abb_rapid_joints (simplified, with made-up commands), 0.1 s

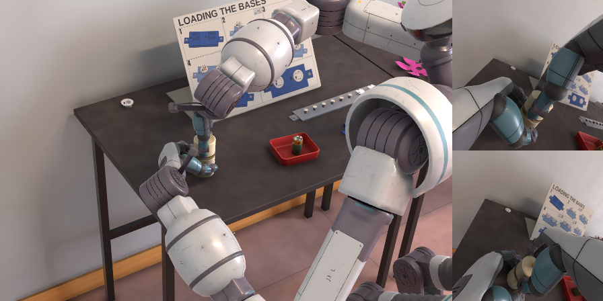R joints 132 -15 -94 93 71 -113 140, 558 332 92, 0 1 -100, 81 -58 0, 47, tips 23 25 153, 30 92 155, 5 93 155. L joints 22 37 28 122 93 -69 25, 556 333 36, 0 -87 -49, -100 0 0, 47, tips 22 -25 153, 30 -92 155, 6 -94 155. Torso joints 269. Camera -585 1274 1214, 59 -53 -61, -64 -76 4
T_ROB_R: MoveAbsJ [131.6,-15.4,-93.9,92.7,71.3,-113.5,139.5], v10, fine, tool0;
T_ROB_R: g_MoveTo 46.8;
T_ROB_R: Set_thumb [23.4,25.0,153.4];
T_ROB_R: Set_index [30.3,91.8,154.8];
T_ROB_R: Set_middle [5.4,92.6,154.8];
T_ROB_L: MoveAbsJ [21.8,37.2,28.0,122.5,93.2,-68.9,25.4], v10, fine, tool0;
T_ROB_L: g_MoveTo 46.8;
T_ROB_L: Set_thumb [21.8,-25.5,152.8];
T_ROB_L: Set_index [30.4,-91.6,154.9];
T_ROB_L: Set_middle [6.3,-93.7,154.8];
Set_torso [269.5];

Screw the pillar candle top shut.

T_ROB_R: MoveAbsJ [133.3,-17.8,-95.4,88.6,77.6,-115.4,147.4], v200, fine, tool0;
T_ROB_R: g_MoveTo 46.9;
T_ROB_R: Set_thumb [22.3,24.5,153.4];
T_ROB_R: Set_index [30.8,92.3,154.8];
T_ROB_R: Set_middle [5.4,93.5,154.8];
T_ROB_L: MoveAbsJ [21.9,37.3,28.0,122.4,93.1,-68.9,25.8], v10, fine, tool0;
T_ROB_L: g_MoveTo 31.9;
T_ROB_L: Set_thumb [25.4,-53.6,145.7];
T_ROB_L: Set_index [29.1,-75.0,150.8];
T_ROB_L: Set_middle [6.4,-85.9,153.2];
